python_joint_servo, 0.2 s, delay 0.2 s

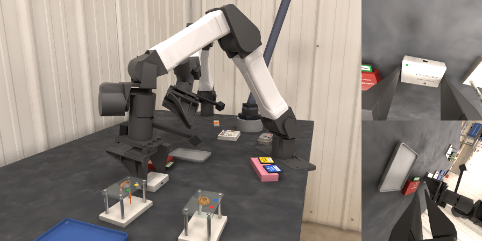R joints 58 23 107 -7 86 56, 303 184 91, 39 75 -53, -26 64 72, 12. L joints -7 32 86 56 84 -49, 454 362 18, 11 -10 -99, 67 74 0, 75. Camera 568 998 303, -27 -94 -23, -96 28 -2
right.servo_j([1.017, 0.393, 1.864, -0.126, 1.503, 0.974])
right.gripper.move(0.012)
left.servo_j([-0.120, 0.557, 1.506, 0.982, 1.463, -0.850])
left.gripper.move(0.075)

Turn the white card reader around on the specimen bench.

left.servo_j([-0.119, 0.559, 1.505, 0.982, 1.463, -0.840])
left.gripper.move(0.066)
